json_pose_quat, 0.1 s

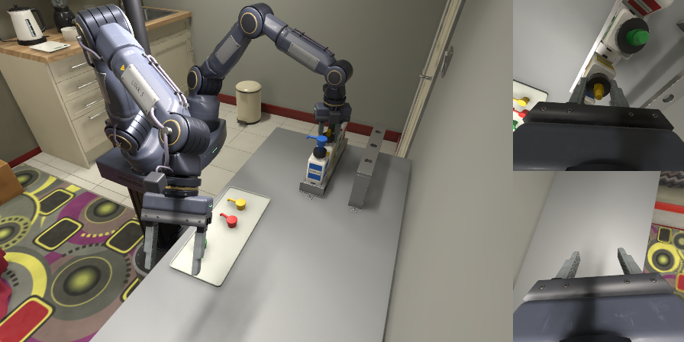R 495 -538 265, 19 -59 -79, -95 -32 0, 72. L 585 159 160, 0 0 -100, 90 44 0, 41. Base. Camera 766 -763 722, -35 71 -62, 90 44 0
{"right": {"position": [0.495, -0.538, 0.265], "rotation": [0.193, 0.767, -0.552, 0.264], "gripper": 0.072}, "left": {"position": [0.585, 0.159, 0.160], "rotation": [0.001, -0.527, -0.850, 0.002], "gripper": 0.041}, "base": [0.000, 0.000, 0.000]}

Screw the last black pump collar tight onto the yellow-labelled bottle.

{"right": {"position": [0.496, -0.538, 0.265]}, "left": {"rotation": [0.002, -0.714, -0.700, 0.002], "gripper": 0.031}}
